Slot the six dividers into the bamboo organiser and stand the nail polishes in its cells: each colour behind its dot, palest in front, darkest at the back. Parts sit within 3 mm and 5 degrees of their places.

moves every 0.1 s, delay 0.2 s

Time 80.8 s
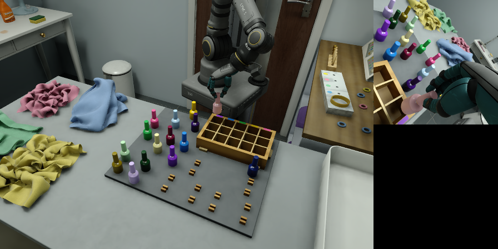C539 R532621442500600501400500506007t513530604i521551605m505550605e533544513

R558509471499486499500
R557509471500486500500e531513472
R554509472500486500500
R547508476499488500500
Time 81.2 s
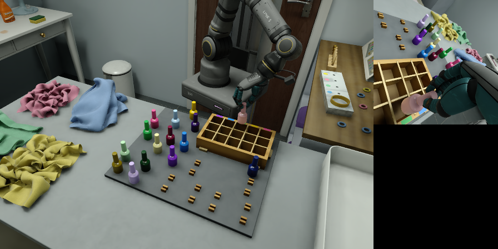C539 R553624432500600500401500488007t513530604i521551605m505550605e542546502

R536507481499490499500
R521504488
R509501494
hold
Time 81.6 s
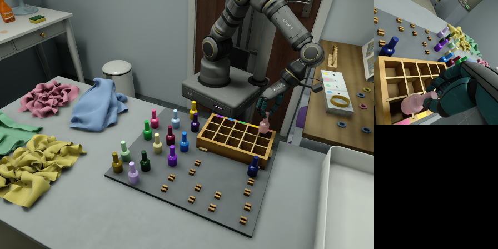C539 R569627424500600500403500474007t513530604i521551605m505550605e551551494

hold
hold
Rt500512496i498493498
hold
R498499500
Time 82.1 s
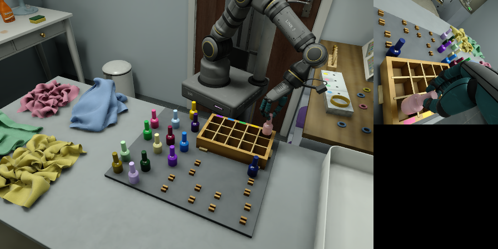C539 R570628424500600500404500473007t513530604i521551605m505550605e553552493

hold
R498499500
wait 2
R499504500501500501500
R500510501502500503500
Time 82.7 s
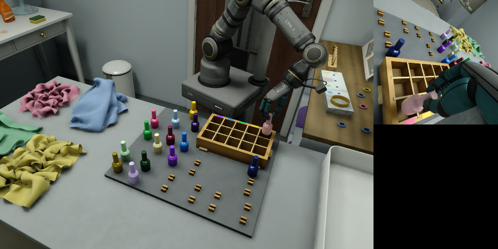C539 R570627423500600500404500473008t513530604i520550605m505550605e552552493

R500522501
R500530501
R499529500
R499521500
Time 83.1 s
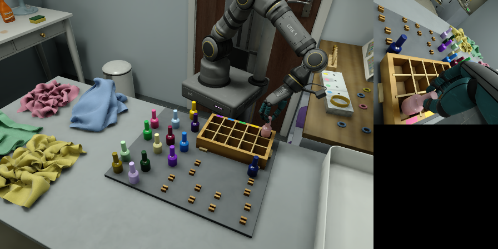C539 R570632424497600502404498473008t513530604i520550605m505550605e554553492

R499511500
hold
hold
hold
